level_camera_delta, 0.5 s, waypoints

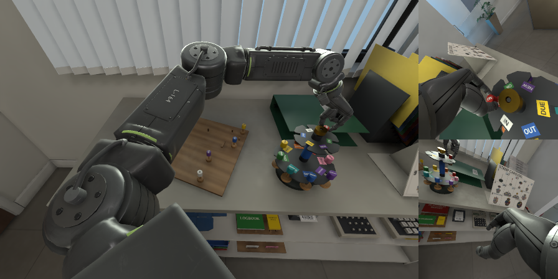R 475 351 -66, -22 96 15, 56 0 83, 26, tips 13 13 104, 13 66 106, 5 37 62, -8 34 56, -18 33 50. L 361 350 402, -3 100 3, -98 -3 19, 8, tips 14 -23 104, 13 -50 106, 6 -37 55, -8 -35 49, -18 -34 45. Base. Head 49 45. Camera 554, 0 70 71, 100 0 0

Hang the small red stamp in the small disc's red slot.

R500500500500500500499t500500500m500500500r500500500l500500500 L497479503500492500511t500509500i500489499m500500502r500501502l500500501 B500500500 E499500
